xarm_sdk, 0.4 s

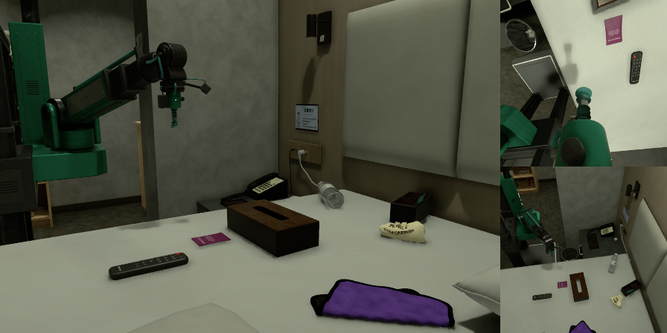R 281 -516 920, 0 0 -100, 0 -100 0, 40. Camera -47 -1568 1007, 47 87 -18, 88 -48 -1
arm.set_servo_cartesian([280.6, -516.2, 920.4, -180.0, 0.0, 0.0])
arm.set_gripper_position(850)

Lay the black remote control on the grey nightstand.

arm.set_servo_cartesian([273.1, -524.1, 913.5, -180.0, 0.0, 0.0])
